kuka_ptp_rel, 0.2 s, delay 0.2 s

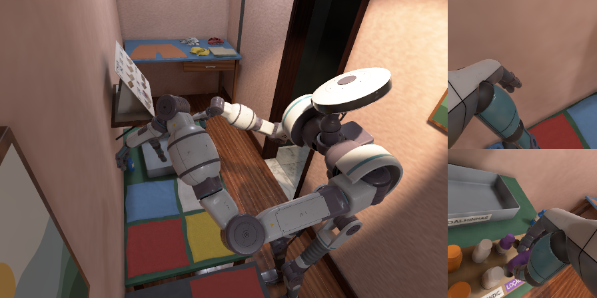R joints 0 41 42 117 29 -86 33, 442 -717 110, 0 0 -100, 67 -74 0, 23, tips 21 36 153, 30 80 154, 5 80 154. L joints 101 9 -53 89 41 -108 56, 784 -101 446, 0 0 -100, -100 0 0, 119, tips 22 14 152, 30 -130 154, 6 -130 154. Torso joints 496. Base. Camera 758 682 1110, -26 -74 -62, -96 28 7

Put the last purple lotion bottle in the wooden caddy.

R: PTP_REL {A1 -0.14, A2 -0.24, A3 -0.06, A4 0.03, A5 -0.16, A6 0.24, A7 -0.02}
R: GRIP(8.2)
